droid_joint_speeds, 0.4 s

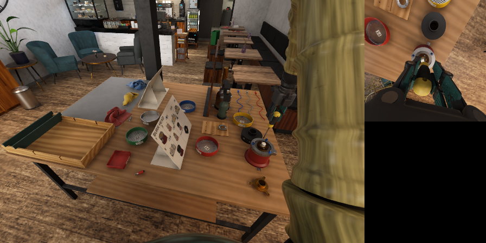R joints 139 13 -43 100 27 -45 140, 612 -668 321, 1 0 -100, -36 -93 0, 31. Torso joints 760. Base. Head -16 40. Camera 132 -24 818, 74 -21 -64, -27 -96 0

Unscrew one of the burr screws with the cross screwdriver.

[-0.03, 0.02, 0.02, 0.03, 0.02, 0.07, -0.02, 1.00, 0.000, 0.000, 0.000, 0.000, 0.00, 0.00]
